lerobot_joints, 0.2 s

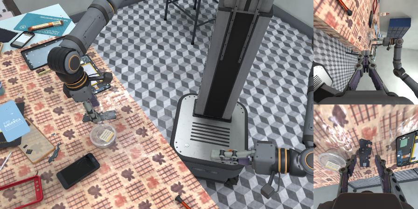R joints 5 40 71 50 -88 55, 409 -449 35, -8 19 -98, -93 -37 0, 53. L joints 32 -6 35 67 -82 -21, 525 -55 92, -6 -94 -33, -1 -33 94, 0. Torso joints 795. Camera 909 -164 756, -62 -10 -78, -20 98 3
{"right_j1.pos": 5.3, "right_j2.pos": 39.9, "right_j3.pos": 71.2, "right_j4.pos": 50.3, "right_j5.pos": -87.7, "right_j6.pos": 55.1, "right_grip.pos": 50, "left_j1.pos": 32.1, "left_j2.pos": -5.6, "left_j3.pos": 34.9, "left_j4.pos": 67.3, "left_j5.pos": -81.6, "left_j6.pos": -20.9, "left_grip.pos": 0, "t1.pos": 795.0}

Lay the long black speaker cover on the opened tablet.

{"right_j1.pos": 5.8, "right_j2.pos": 38.6, "right_j3.pos": 68.9, "right_j4.pos": 49.0, "right_j5.pos": -86.4, "right_j6.pos": 53.8, "right_grip.pos": 46, "left_j1.pos": 32.1, "left_j2.pos": -5.6, "left_j3.pos": 34.8, "left_j4.pos": 67.3, "left_j5.pos": -81.6, "left_j6.pos": -20.9, "left_grip.pos": 0, "t1.pos": 795.0}
